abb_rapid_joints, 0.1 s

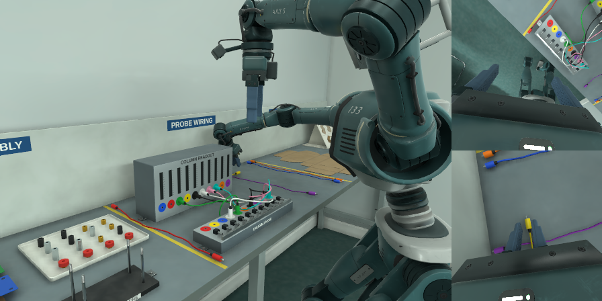R joints 86 42 -106 47 -108 94 -53, 523 -528 58, -28 -49 -82, -87 50 0, 21. L joints 151 44 -119 105 134 -97 53, 362 206 377, 0 0 -100, 0 -100 0, 110. Torso joints 357. Base. Camera 288 905 450, 19 -96 -22, -98 -20 1
T_ROB_R: MoveAbsJ [85.8,42.4,-106.1,47.1,-107.7,94.0,-53.5], vmax, fine, tool0;
T_ROB_R: g_MoveTo 20.6;
T_ROB_L: MoveAbsJ [151.0,44.2,-118.6,105.1,133.7,-97.4,52.8], vmax, fine, tool0;
T_ROB_L: g_MoveTo 110.0;
Set_torso [357.1];
Set_base [0.0,0.0,0.0];

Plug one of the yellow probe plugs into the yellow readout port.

T_ROB_R: MoveAbsJ [85.1,42.3,-106.1,46.7,-107.6,93.4,-53.5], vmax, fine, tool0;
Set_base [-0.2,-0.1,0.0];
